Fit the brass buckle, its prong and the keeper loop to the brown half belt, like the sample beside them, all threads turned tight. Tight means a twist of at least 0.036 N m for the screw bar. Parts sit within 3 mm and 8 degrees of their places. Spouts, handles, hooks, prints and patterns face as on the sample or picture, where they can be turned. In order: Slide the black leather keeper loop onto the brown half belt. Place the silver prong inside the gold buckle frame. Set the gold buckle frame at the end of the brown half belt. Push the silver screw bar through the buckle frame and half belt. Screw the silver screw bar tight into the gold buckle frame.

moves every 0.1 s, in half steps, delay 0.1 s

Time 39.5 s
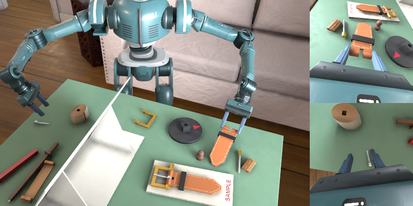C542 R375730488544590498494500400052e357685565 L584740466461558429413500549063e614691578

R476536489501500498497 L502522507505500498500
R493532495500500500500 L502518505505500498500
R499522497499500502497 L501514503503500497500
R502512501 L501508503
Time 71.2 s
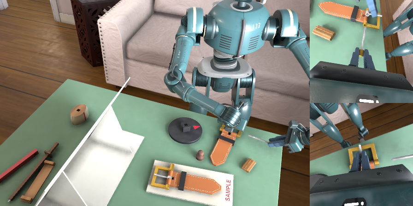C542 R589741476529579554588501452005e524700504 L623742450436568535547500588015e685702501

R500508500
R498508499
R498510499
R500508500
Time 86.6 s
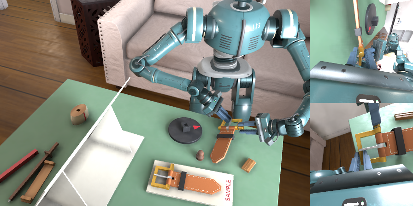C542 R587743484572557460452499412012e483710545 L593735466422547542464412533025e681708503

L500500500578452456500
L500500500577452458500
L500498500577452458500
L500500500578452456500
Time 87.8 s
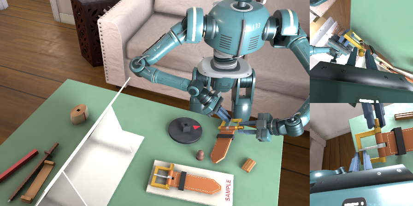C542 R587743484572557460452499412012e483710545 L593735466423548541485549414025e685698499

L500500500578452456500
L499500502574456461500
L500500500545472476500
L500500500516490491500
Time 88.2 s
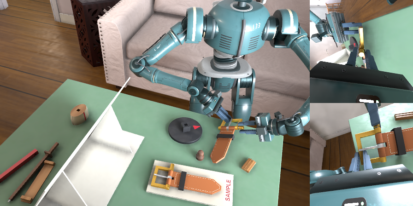C542 R587743484572557460452499412012e483710545 L593735466423548542531585458025e685694498

hold
L500500500500500500475
hold
hold
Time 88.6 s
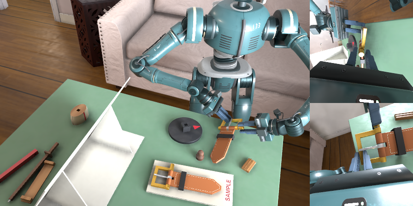C542 R587743484572557460452499412012e483710545 L593736466423548542536587466021e685693497

hold
hold
hold
L500500500465522519500
L500500500430544538500
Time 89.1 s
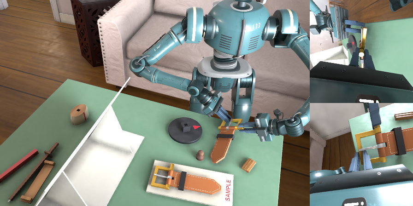C542 R587743484572557460452499412012e483710545 L593736466423548542534586462014e685693497

L500500500418552544500
L500500500417552546500
L500500500417550546500
L500500500417550546500
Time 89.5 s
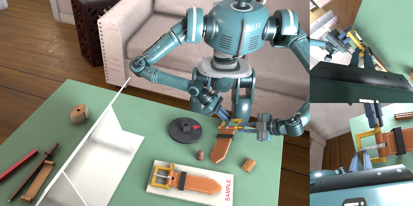C542 R587743484572557460452499412012e483710545 L593736466423548542484549414014e684697499

L500498500417552546500
L500498500417552546500
L500500500417550546500
L500500500417550546500
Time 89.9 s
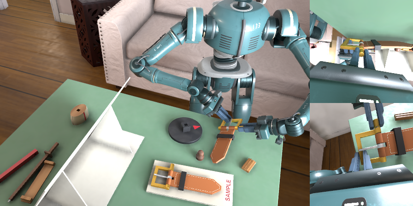C542 R587743484572557460452499412012e483710545 L593735466423548541444481419014e684701500

L498498499417550546500
L498498499417552546500
L500500500417552546500
L500500500419550547500
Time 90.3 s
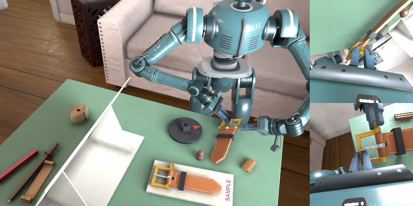C542 R587743484572557460452499412012e483710545 L593735466423548541439425475014e682705502

L500500500419550547500
L500498500417552546500
L500498500417552546500
L500498500417552546500
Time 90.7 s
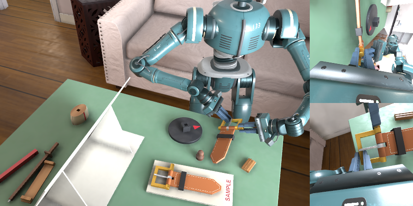C542 R587743484572557460452499412012e483710545 L593736466423548542472416546014e681708503

L500498500419552547500
L500500500419552547500
L500498500417552546500
L500498500417552546500
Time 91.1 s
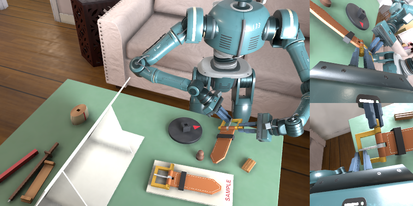C542 R587743484572557460452499412012e483710545 L593736466423548542522459588014e679711504

L500498500419552547500
L500500500419552547500
L502498501417552546500
L502498501417552546500
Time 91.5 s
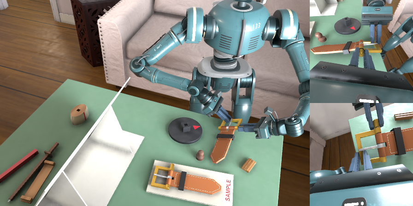C542 R587743484572557460452499412012e483710545 L593736466423548542559528576014e678713505

L500498500417552546500
L500500500419552547500
L500500500417552546500
L501500498423548542510
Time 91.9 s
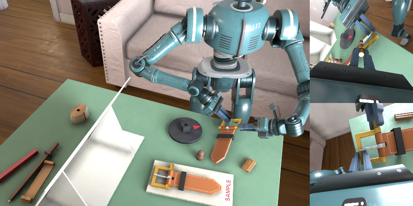C542 R587743484572557460452499412012e483710545 L593736466423548542558580516014e676715506

L501498498452530525509
L500500500484510509500
L499500502
hold
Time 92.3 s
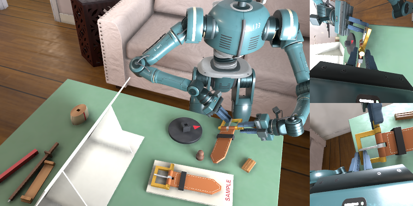C542 R587743484572557461452499412012e483710545 L593735466423548542545587481023e676716506

hold
L500500500535480481500
L500500500570458462500
L500500500582448456500
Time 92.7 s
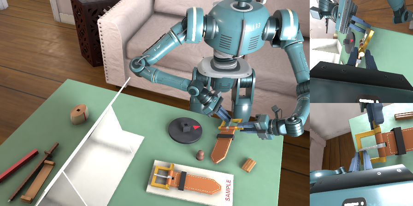C542 R587743484572557460452499412012e483710545 L593735466423548542554584502023e676715506

L500500500582448456500
L502500501582448456500
L502500501585448455500
L500500500585448455500
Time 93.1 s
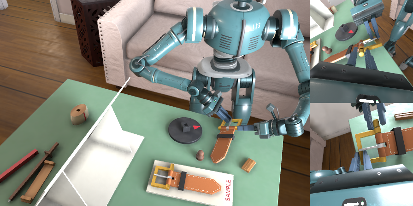C542 R587743484572557460452499412012e483710545 L593735466423548542562541567023e677714505

L498500499582450456500
L500500500582450456500
L500498500582448456500
L500500500583448454500
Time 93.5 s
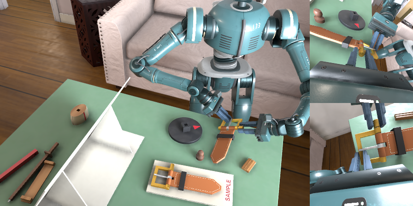C542 R587743484572557460452499412012e483710545 L593735466423547542532471590023e678712504

L500500500583448454500
L500500500582448456500
L500498500582448456500
L500500500585448455500
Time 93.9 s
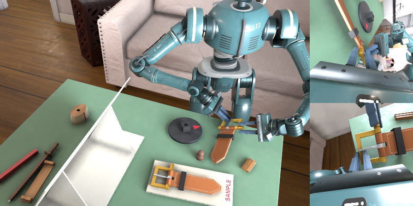C542 R587743484572557460452499412012e483710545 L593735466422548541482420557023e680709503

L500500500585448455500
L500500500582450456500
L500500500582450456500
L500500500583448454500
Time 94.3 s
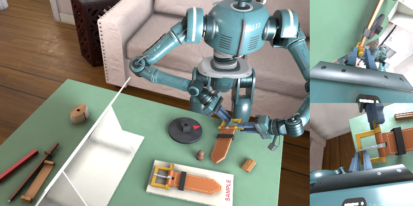C542 R587743484572557460452499412012e483710545 L593735466422548542443418488023e682706502

L502500501583448454500
L502500501582448456500
L500500500582450456500
L500500500585450455500
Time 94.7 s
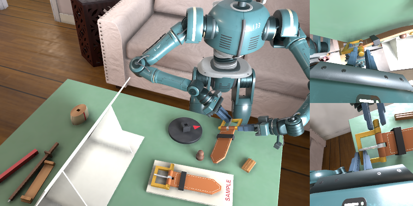C542 R587743484572557460452499412012e483710545 L593735466422548541441468426023e684703501

L498500499583448454500
L500500500583448454500
L500498500582448456500
L500500500582448456500
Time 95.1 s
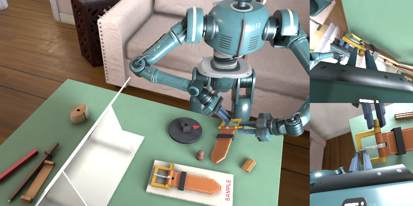C542 R587743484572557460452499412012e483710545 L593735466423548541476538411023e684699499

L501500503582450456500
L500500500582450456500
L500500500577452458500
L500500500550470474500
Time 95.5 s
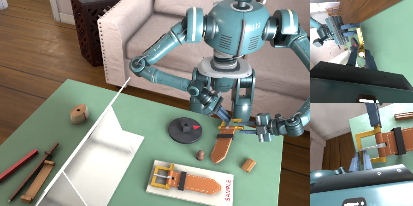C542 R587743484572557460452499412012e483710545 L593735466423548542525583450023e685694498

hold
L500500500503498499500
L499498502500500500477
hold
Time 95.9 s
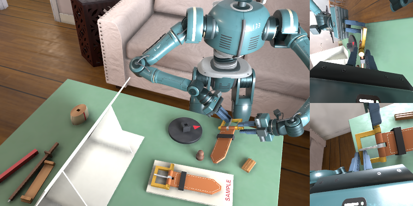C542 R587743484572557460452499412012e483710545 L593736466423548542536587466023e685693497

L500500500
hold
hold
hold
L500500500465522519500
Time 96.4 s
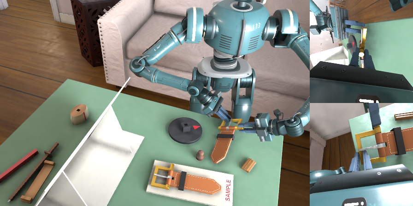C542 R587743484572557460452499412012e483710545 L593736466423548542536587466014e685693497

L500500500430544538500
L500500500418550544500
L500500500417550546500
L500498500417550546500
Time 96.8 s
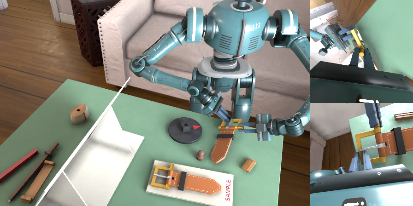C542 R587743484572557460452499412012e483710545 L593736466423549542497563422014e684696498

L500498500417550546500
L500498500417552546500
L498500499417552546500
L500500500417552546500
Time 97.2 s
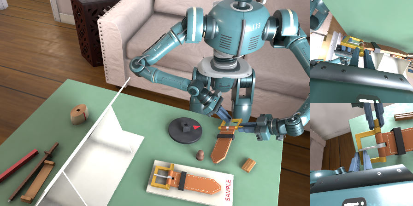C542 R587743484572557460452499412012e483710545 L593735466423549541452499412014e684700500

L500498500417550546500
L500498500419550547500
L500498500419552547500
L500500500417552546500
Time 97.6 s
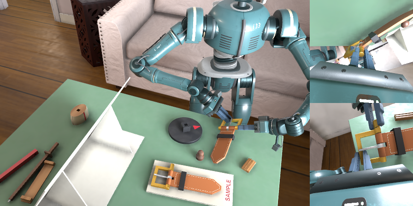C542 R587743484572557460452499412012e483710545 L593736466423548541437436457014e683704501

L500498500417552546500
L500498500417552546500
L500498500419552547500
L500500500419552547500
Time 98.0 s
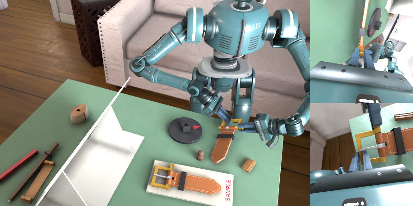C542 R587743484572557460452499412012e483710545 L593735466423548542461413529014e681707503

L500498500417552546500
L502498501417552546500
L502500501419552547500
L500500500419552547500
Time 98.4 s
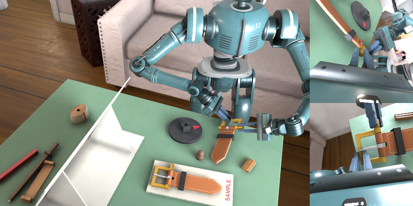C542 R587743484572557460452499412012e483710545 L593736466423548542510445583014e680710504

L501498498419552547500
L500498500419552547500
L502498501417552546500
L502498501417552546500
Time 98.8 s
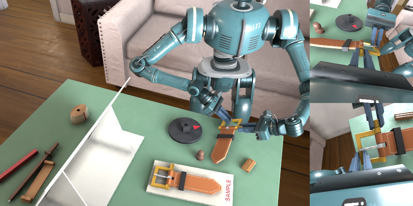C542 R587743484572557460452499412012e483710545 L593736466423548542553511584014e678713505

L500498500419552547500
L501498498419552547500
L501498498417552546500
L503498499417552546500
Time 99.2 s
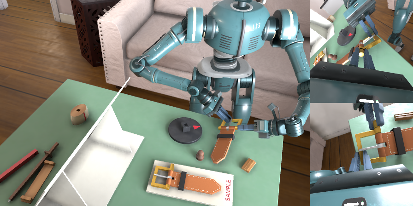C542 R587743484572557460452499412012e483710545 L593736466423548542562570534014e677715506

L503500499423548542510
L501500498452530527509
L499500502
hold
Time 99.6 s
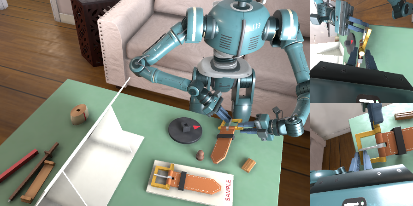C542 R587743484572557461452499412012e483710545 L593735466423548542545587481023e676716506

L500500500500500500500
L500500500
hold
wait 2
L500500500535478481500
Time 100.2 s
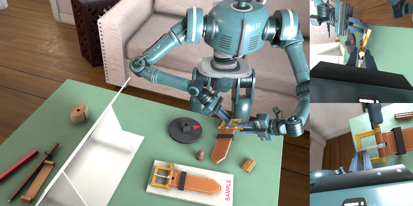C542 R587743484572557460452499412012e483710545 L593735466423548542545588481023e675716506

L500500500570456462500
L500500500582450456500
L500500500582450456500
L500500500583448454500
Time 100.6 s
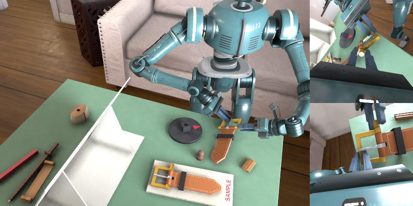C542 R587743484572557460452499412012e483710545 L593735466423548542563568537023e676715506

L500498500583448454500
L500500500584448456500
L500500500584448456500
L502500501583448454500
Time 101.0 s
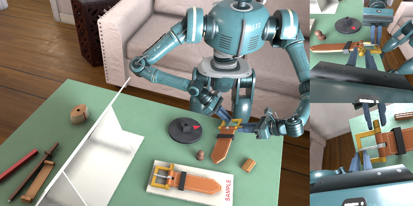C542 R587743484572557460452499412012e483710545 L593735466423547542551506586023e678713505

L500498500583448454500
L500500500582448456500
L500500500582450456500
L500500500582450456500
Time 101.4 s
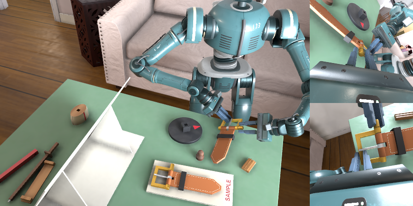C542 R587743484572557460452499412012e483710545 L593735466423547542507441580023e680711504

L500500500583448454500
L500500500583448454500
L500500500582448456500
L500500500582448456500
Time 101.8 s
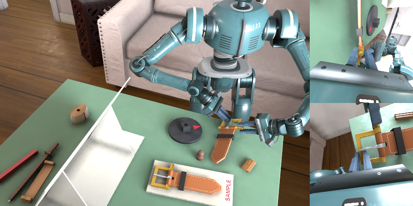C542 R587743484572557460452499412012e483710545 L593735466423548541459412525023e681708503

L499500502585448455500e503492497
L500500500585448455500
L500500500582450456500
L501500498582450456500
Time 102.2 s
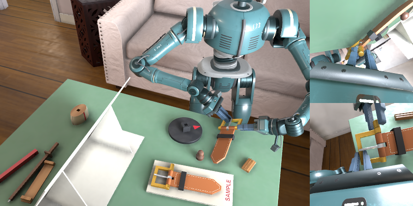C542 R587743484572557460452499412012e483710545 L593735466422548541437438453023e682706502

L500500500583448454500
L500500500583448454500
L501500503582450456500
L500500500582450456500
